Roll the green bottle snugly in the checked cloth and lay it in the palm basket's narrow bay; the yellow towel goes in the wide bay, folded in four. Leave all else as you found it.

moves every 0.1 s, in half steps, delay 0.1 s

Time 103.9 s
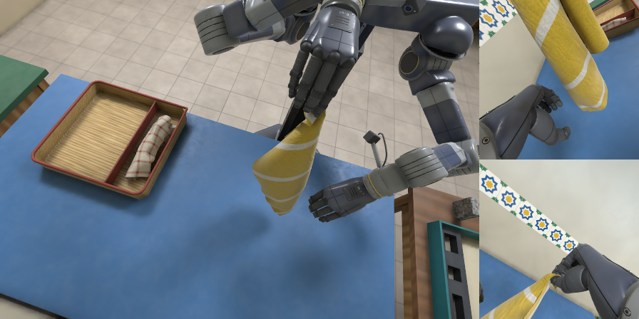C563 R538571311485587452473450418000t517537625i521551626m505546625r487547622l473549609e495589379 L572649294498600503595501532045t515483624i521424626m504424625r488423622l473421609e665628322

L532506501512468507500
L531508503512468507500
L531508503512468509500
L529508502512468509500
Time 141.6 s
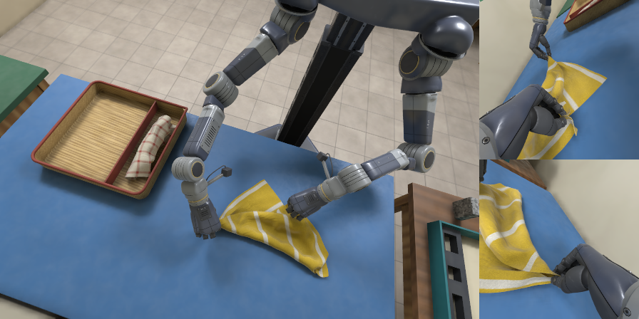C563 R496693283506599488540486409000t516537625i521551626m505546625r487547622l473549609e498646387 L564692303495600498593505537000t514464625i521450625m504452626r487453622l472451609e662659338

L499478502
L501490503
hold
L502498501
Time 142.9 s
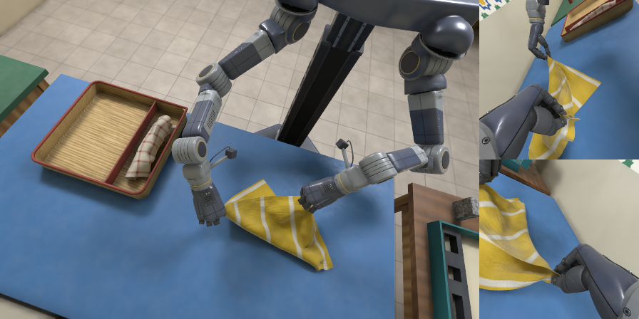C563 R499675292503600492544492411000t516537625i521551626m505546625r487547622l473549609e492642392 L570674305499600499596502527000t514464625i521450625m504452626r487453622l472451609e665651333

R530430564506496502500e475484533 L539436521501518498500
R532434569e475484533 L540436523500518500500
R534434570506498500500e478484530 L542436526502518501500
R534434570506498500500e482484525 L540436525503518499500
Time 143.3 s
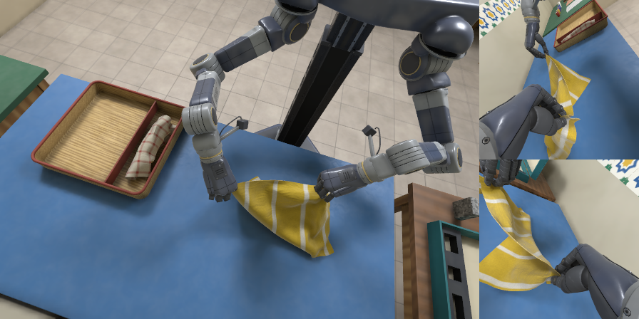C563 R505659306501600496546496411000t516537625i521551626m505546625r487547622l473549609e486640400 L579659310499600499599501513000t514464625i521450625m504452626r487453622l472451609e670645331

R534436570504498501500e485484524 L540436525501518498500
R535438572504498501500e485482524 L540438525500518500500
R537438573504498499500e485480522 L539440527500518500500
R541442575e487484523 L538444531500518500500
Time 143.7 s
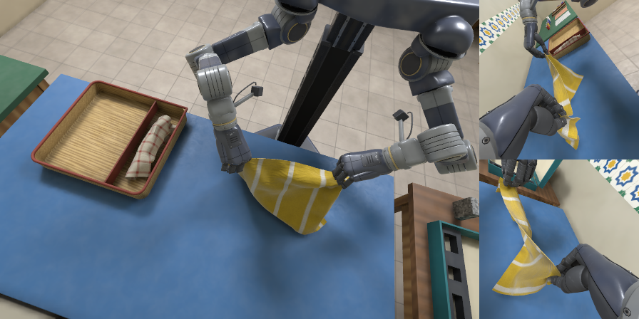C563 R512645322499600499547499412000t516538625i521551626m505546625r487547622l473549609e483636406 L588645315499600500600501499000t514464625i521450625m504452626r487453622l472451609e674639329

R542448577502500501500e487484523 L537450533500518500500
R544450578502502501500e487482523 L537452533501518498500
R544450578501502498500e491480518 L537452533501518498500
R541452575501502498500e490478516 L535454532500516500500e518470498
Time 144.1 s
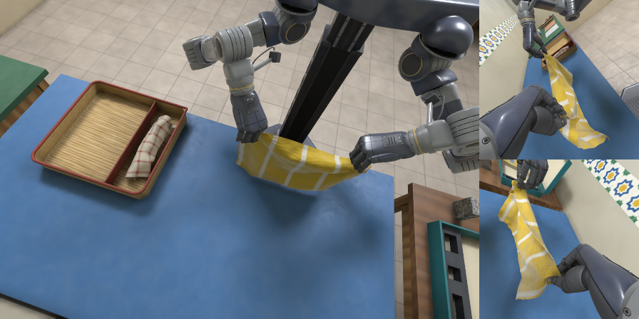C563 R521634339499600499546500411000t516538625i521551626m505546625r487547622l473549609e480632412 L596634322500600499599500485000t514464625i521450625m504452626r487453622l472451609e677634328

R539456569501502498500e491476514 L533458531502514501500e530458500
R530466551 L525468524502512501500e521464501
R520478533 L516480514500508500500
R511488517 L508490507
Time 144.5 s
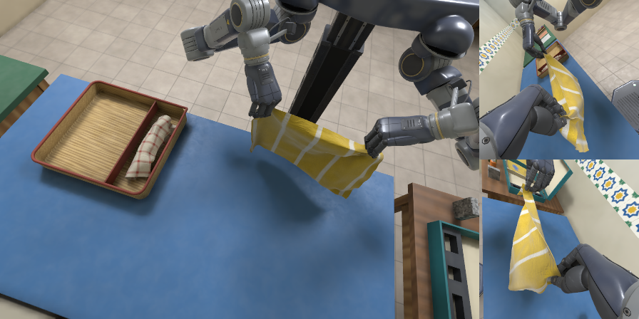C563 R528626352499600499545500411000t516538625i521551626m505546625r487547622l473549609e478628416 L602626328499600500597501475000t514463625i521450625m504452626r487453622l472451609e682626328

hold
hold
hold
hold
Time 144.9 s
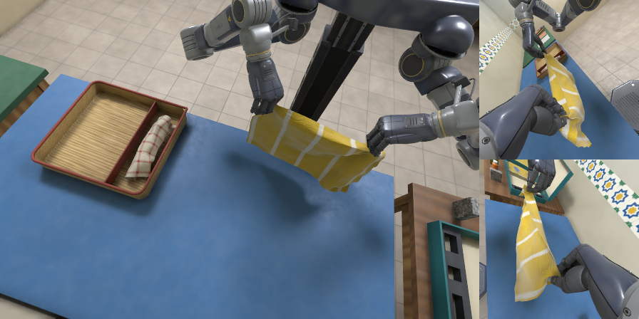C563 R529625353500600500545500411000t516538625i521551626m505546625r487547622l473549609e477627416 L602625329500600500597500474000t514463625i521450625m504452626r487453622l472451609e683625328

hold
hold
hold
hold
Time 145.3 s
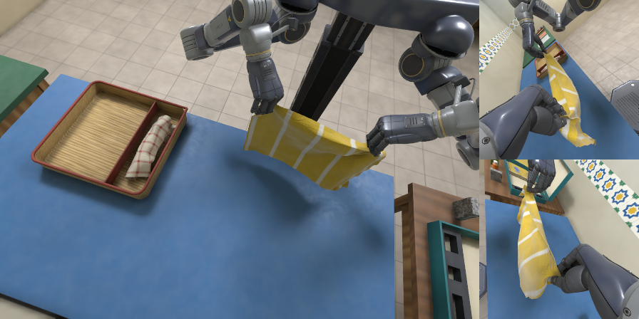C563 R529625353500600500545500411000t516538625i521551626m505546625r487547622l473549609e477627416 L602625329500600500597500474000t514463625i521450625m504452626r487453622l472451609e683625328

hold
hold
hold
hold
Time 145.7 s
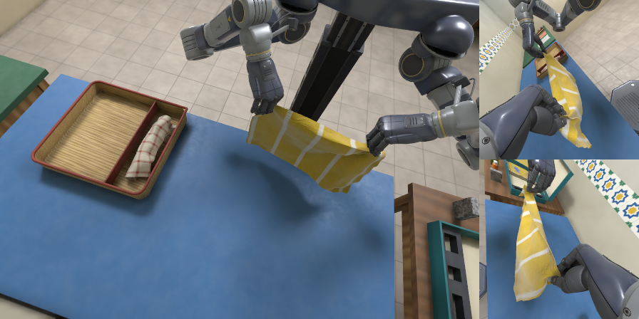C563 R529625353500600500545500411000t516538625i521551626m505546625r487547622l473549609e477627416 L602625329500600500597500474000t514463625i521450625m504452626r487453622l472451609e683626328

hold
hold
hold
hold
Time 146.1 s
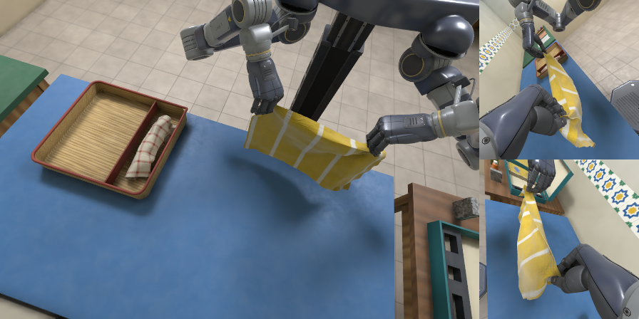C563 R529625353500600500545500411000t516538625i521551626m505546625r487547622l473549609e477627416 L602625329500600500597500474000t514463625i521450625m504452626r487453622l472451609e683626328

hold
hold
hold
hold
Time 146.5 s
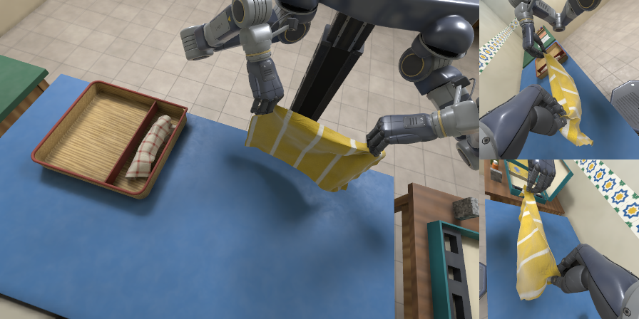C563 R529625353500600500545500411000t516538625i521551626m505546625r487547622l473549609e477627416 L602625329500600500597500474000t514463625i521450625m504452626r487453622l472451609e683626328

hold
hold
hold
hold
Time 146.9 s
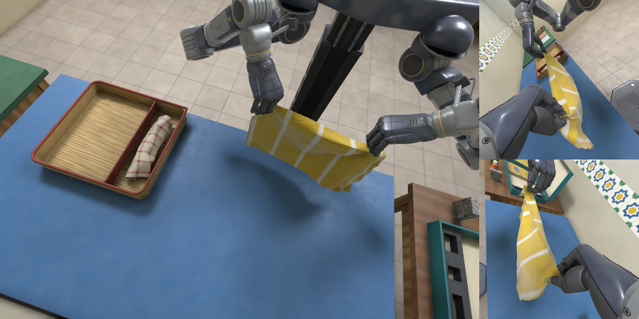C563 R529625353500600500545500411000t516538625i521551626m505546625r487547622l473549609e477627416 L602625329500600500597500474000t514463625i521450625m504452626r487453622l472451609e683626328

hold
hold
hold
hold
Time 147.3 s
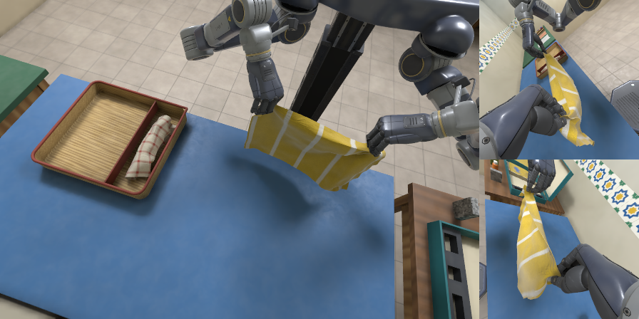C563 R529625353500600500545500411000t516538625i521551626m505546625r487547622l473549609e477627416 L602625329500600500597500474000t514463625i521450625m504452626r487453622l472451609e683626328

hold
hold
hold
hold
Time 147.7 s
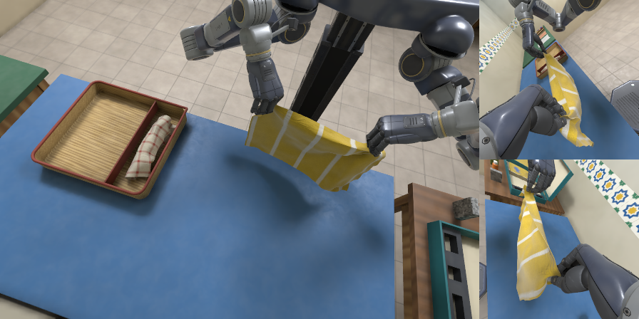C563 R529625353500600500545500411000t516538625i521551626m505546625r487547622l473549609e477627416 L602625329500600500597500474000t514463625i521450625m504452626r487453622l472451609e683626328

hold
hold
hold
hold
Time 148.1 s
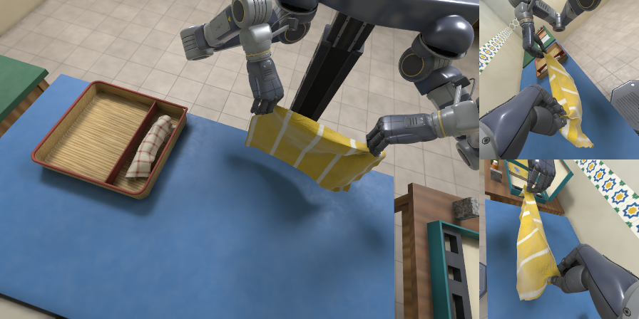C563 R529625353500600500545500411000t516538625i521551626m505546625r487547622l473549609e477627416 L602625329500600500597500474000t514463625i521450625m504452626r487453622l472451609e683626328

hold
hold
hold
hold
hold
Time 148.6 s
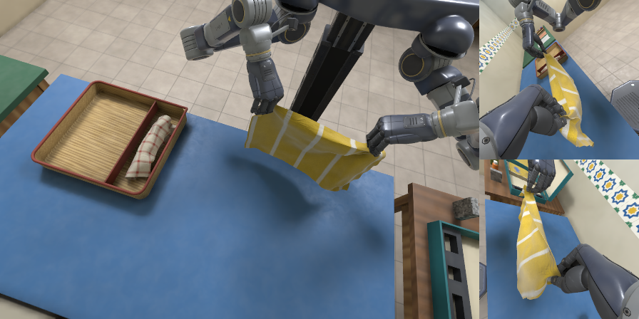C563 R529625353500600500545500411000t516538625i521551626m505546625r487547622l473549609e477627416 L602625329500600500597500474000t514463625i521450625m504452626r487453622l472451609e683626328

hold
hold
hold
hold
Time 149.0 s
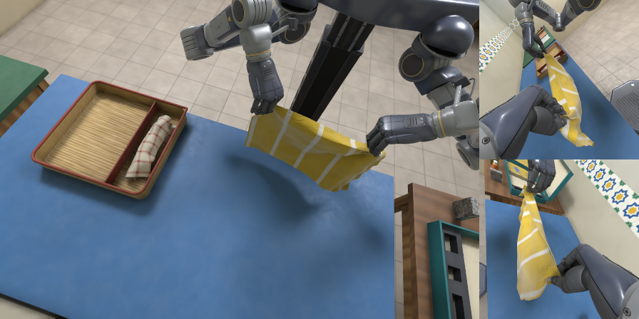C563 R529625353500600500545500411000t516538625i521551626m505546625r487547622l473549609e477627416 L602625329500600500597500474000t514463625i521450625m504452626r487453622l472451609e683626328

hold
hold
R499514502500502500500 L502514501
R496532499500504500500 L501532498500502500500
R494552494500506500500 L501552492
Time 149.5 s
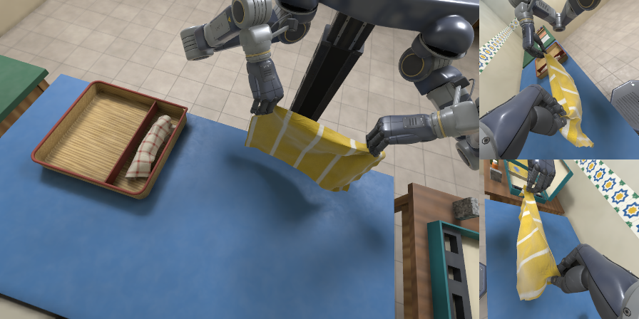C563 R529626353500600500545500411000t516538625i521551626m505546625r487547622l473549609e478628416 L602626328500600500597500474000t514463625i521450625m504452626r487453622l472451609e683627328

R490568486500510500500 L498568482
R486570469500512500500 L491572467500500500500e501540515
R481564453500514500500e514536503 L486566450e495528509
R476558436500516500500e512524490 L481560436e483520500
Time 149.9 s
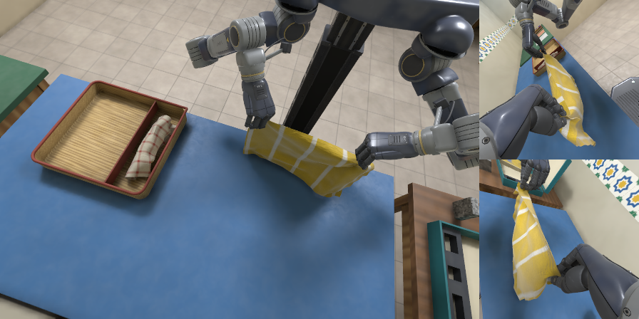C563 R526640349500600500539500408000t516538625i521551626m505546625r487547622l473549609e481639420 L601640324500600500596500473000t514463625i521450625m504452626r487453622l472451609e683636332

R475554427500516500500e512518479 L477554430e475512493
R474550425500516500500 L476550425497500501500e472506490
R474546425497514501500 L474548425495500502500e471502487
R475546423497512501500 L474546425493500502500
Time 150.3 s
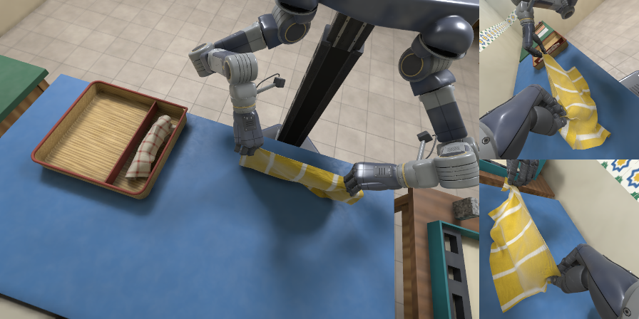C563 R521653333501600501527501404000t516538625i521551626m505546625r487547622l473549609e483643416 L596653308500600500596500473000t514463625i521450625m504452626r487453622l472451609e679639331

R473544422497512501500 L474544425491500501500
R474544420499512502500 L474544425490500503500
R474544420500510500500 L474544425492500504500
R476544421498510499500e515496454 L475544423492498504500
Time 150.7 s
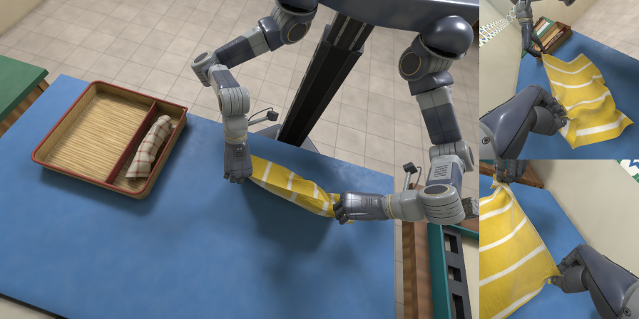C563 R515664315500600501518501402000t516538625i521551626m505546625r487547622l473549609e486645407 L590664290499600495596500473000t514463625i521450625m504452626r487453622l472451609e671639328

R475542423497512501500e515492454 L475544423490498503500
R474540425497512501500e518492451 L475542427490500503500
R477536430498510499500 L477538434492500504500
R483526447498508499500 L484526451495500502500
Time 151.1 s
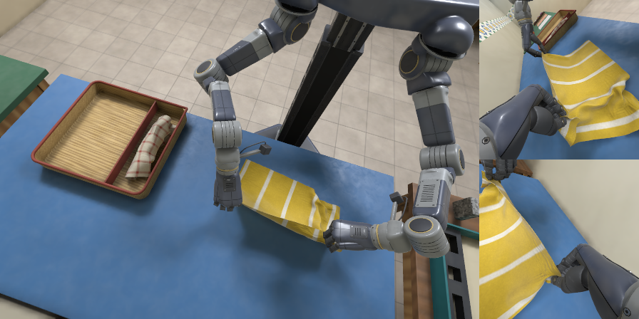C563 R509674298500600501511501401000t516538625i521551626m505546625r487547622l473549609e490644397 L585674273497599490596500473000t514463625i521450625m504452626r487453622l472451609e660637324

R489514466 L489516471496500501500
R495502485497502501500 L496506488
R501496498497502501500
hold
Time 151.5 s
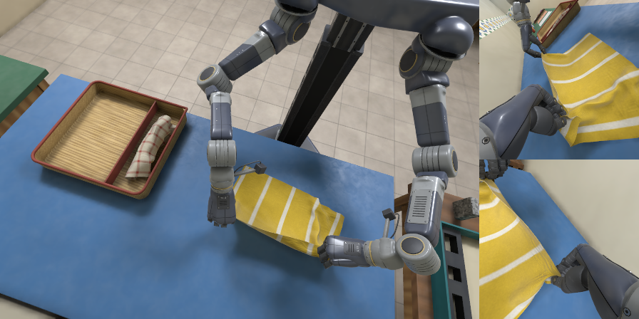C563 R506679289500600501507501400000t516538625i521551626m505546625r487547622l473549609e493643391 L582679264496599488596500473000t514463625i521450625m504452626r487453622l472451609e652635323

L501498503
hold
hold
hold
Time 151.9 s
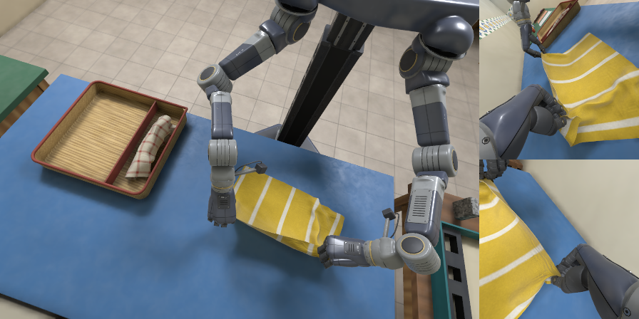C563 R506679289500600500506500400000t516538625i521551626m505546625r487547622l473549609e493643391 L582679264496599487596500473000t514463625i521450625m504452626r487453622l472451609e652635323

hold
hold
R507498515498500499500 L506498513502500501500
R515496535496500499500 L512496526504502499500
R523494559496500501500 L518496545508504496500e526508505
